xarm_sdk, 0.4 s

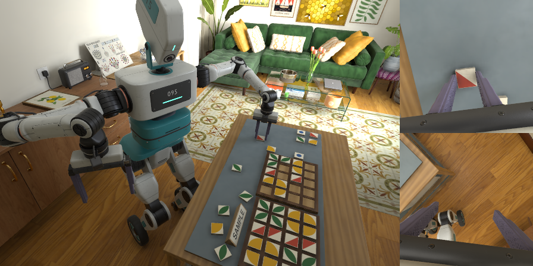R 350 -390 240, 0 0 -100, -42 -91 0, 128. L 298 503 27, 0 0 -100, 86 51 0, 44. Base. Camera 905 -510 818, -62 55 -57, 65 76 2
right.set_servo_cartesian([350.1, -390.2, 240.5, -179.8, 0.0, -25.0])
right.set_gripper_position(850)
left.set_servo_cartesian([297.8, 502.7, 26.5, -179.9, 0.1, 120.5])
left.set_gripper_position(294)
base.move(0.0, 0.0, 0.0)

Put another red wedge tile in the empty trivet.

left.set_servo_cartesian([298.5, 501.6, 46.7, -179.9, 0.1, 120.0])
left.set_gripper_position(269)
base.move(-0.2, -0.1, 0.0)
